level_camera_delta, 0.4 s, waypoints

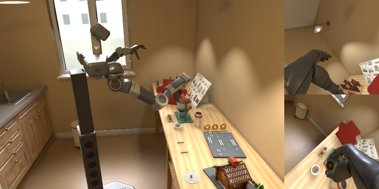R 248 646 1500, 0 100 0, -21 0 98, 21, tips 15 26 124, 24 62 126, 6 63 125, -10 43 56, -22 41 51. L -17 344 1919, 59 64 49, -50 76 -41, 96, tips 15 12 123, 21 -106 124, 4 -106 125, -13 -107 122, -28 -104 102. Base. Camera 942, -1 37 93, 100 4 0

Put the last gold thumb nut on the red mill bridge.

R500500500499500501486t501514497i499492498m501494498r500500499l501499501 L501500499499501500500 B530614438
